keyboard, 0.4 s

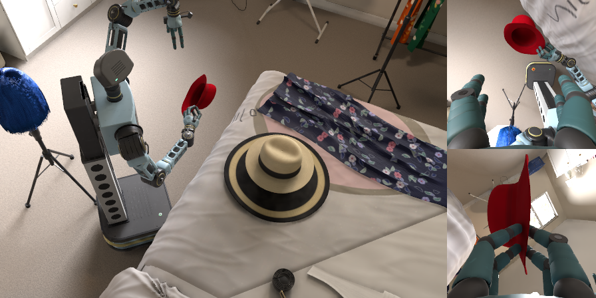R -107 1616 1481, 8 3 100, -85 -52 9, 0, tips 19 -6 129, 19 7 130, -19 5 130, -19 -8 129. L -190 1205 1576, 0 100 0, 32 0 -95, 112, tips 19 66 131, 19 -66 131, -19 -66 131, -19 66 131. Camera 2389, 3 80 60, 100 -4 0

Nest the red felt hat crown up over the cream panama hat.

R> d12 r41 s11 i1 e3 l16
